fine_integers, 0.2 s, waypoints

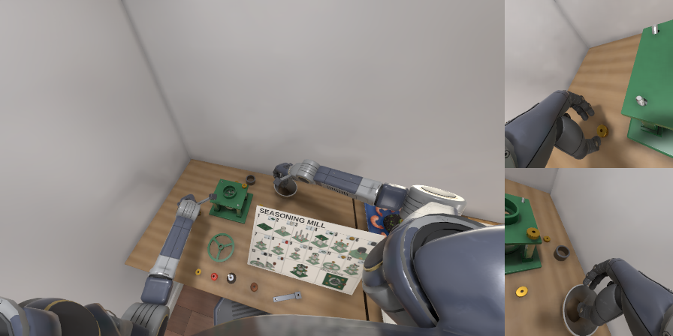R 523 -218 152, 0 -1 -100, 97 25 0, 32, tips 15 23 124, 24 70 125, 6 70 125, -10 40 66, -21 39 60. L 496 200 55, 0 0 -100, -92 -40 0, 37, tips 15 -21 124, 24 -73 125, 6 -73 126, -10 -40 66, -21 -39 59. Base. Camera 108 -13 821, 61 -10 -79, -17 -99 0
52326,-21827,15217,19229,24786,-80,3162,1516,2330,12410,2388,6998,12516,602,6986,12530,-977,4005,6581,-2136,3876,5976,49582,20032,5510,26310,-17154,-37,3733,1490,-2087,12397,2423,-7309,12510,639,-7332,12557,-967,-4011,6640,-2149,-3923,5932,0,0,0

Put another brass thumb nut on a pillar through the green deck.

52321,-21861,15211,19233,24786,-74,3130,1529,2327,12412,2367,6940,12509,599,6993,12527,-981,3996,6580,-2115,3880,5983,49594,19992,5258,26312,-17159,-37,3768,1502,-2069,12399,2426,-7302,12512,636,-7290,12590,-968,-4012,6648,-2136,-3923,5917,6,3,1
